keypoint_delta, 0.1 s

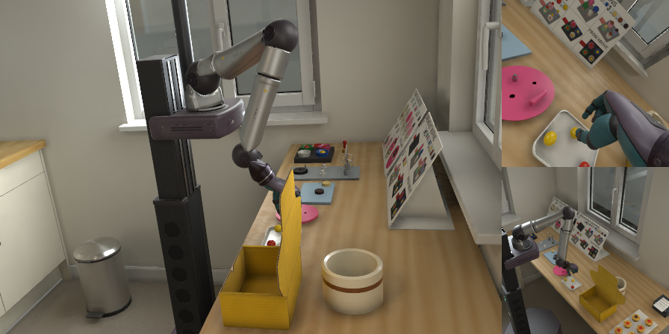R 55 642 1393, 1 100 0, 100 -1 -8, 11, tips 15 29 125, 15 65 125, 7 43 74, -10 40 66, -22 39 59. Base. Camera 719, -3 32 95, 100 10 0

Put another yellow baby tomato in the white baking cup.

R495508484499500500499500499t500500500i500500500m500500500r500500500l500500500 B500500500
